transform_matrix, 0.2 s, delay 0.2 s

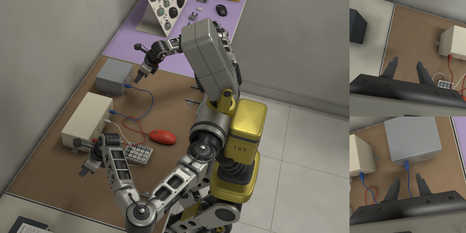R 460 -301 111, 45 0 -89, 1 -100 0, 42. L 440 280 159, 48 -2 -88, -1 -100 2, 50. Base. Camera -59 1112 1410, 16 -68 -72, -95 -30 7
right matrix: 0.891 0.011 0.455 0.460 0.010 -1.000 0.005 -0.301 0.455 0.000 -0.891 0.111; gripper: 0.042
left matrix: 0.880 -0.007 0.475 0.440 0.001 -1.000 -0.018 0.280 0.475 0.017 -0.880 0.159; gripper: 0.050
base: 0.000 0.000 0.000

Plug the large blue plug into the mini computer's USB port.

right matrix: 0.894 0.010 0.449 0.406 0.010 -1.000 0.004 -0.301 0.449 0.001 -0.894 0.153; gripper: 0.060
